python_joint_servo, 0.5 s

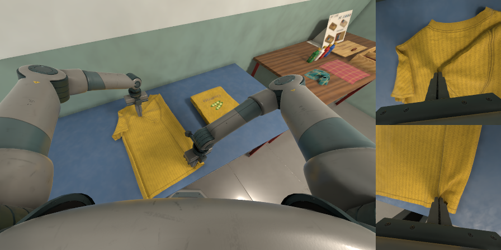R joints 77 19 -122 127 -122 61 -94, 331 -27 22, -9 14 -99, 51 -84 -17, 3. L joints 84 32 -119 69 93 -67 70, 676 337 26, -9 15 -99, 52 -84 -17, 2. Torso joints 800. Base. Head 0 56. Camera 128 1 713, 56 0 -83, 0 -100 0
right.servo_j([1.346, 0.332, -2.124, 2.224, -2.137, 1.072, -1.642])
right.gripper.move(0.003)
left.servo_j([1.459, 0.562, -2.069, 1.206, 1.617, -1.176, 1.221])
left.gripper.move(0.002)
torso.move(0.800)
base.move(0.000, 0.000, 0.000)
head.move(0.001, 0.978)

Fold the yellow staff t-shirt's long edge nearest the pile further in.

right.servo_j([1.345, 0.336, -2.124, 2.223, -2.139, 1.066, -1.646])
right.gripper.move(0.014)
left.servo_j([1.457, 0.561, -2.068, 1.202, 1.619, -1.176, 1.217])
left.gripper.move(0.014)
head.move(0.003, 0.978)
